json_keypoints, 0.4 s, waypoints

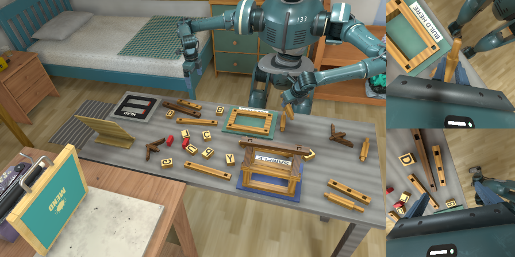R 351 -393 162, 0 0 -100, -100 8 0, 110. L 368 69 113, -33 -32 -89, -70 72 0, 22. Base. Camera 1416 146 1001, -62 -35 -70, -38 92 -12
{"right": {"points": [351.6, -392.8, 281.9, 415.9, -397.7, 161.6, 286.3, -387.8, 162.1]}, "left": {"points": [407.7, 108.0, 219.7, 353.8, 84.3, 113.0, 382.9, 54.3, 113.2]}, "base": [0.0, 0.0, 0.000]}

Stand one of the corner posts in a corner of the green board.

{"right": {"points": [351.2, -393.0, 282.1, 415.6, -397.9, 161.8, 285.9, -388.0, 162.3]}, "left": {"points": [408.7, 119.7, 220.4, 360.5, 48.5, 136.0, 378.6, 39.0, 136.1]}}
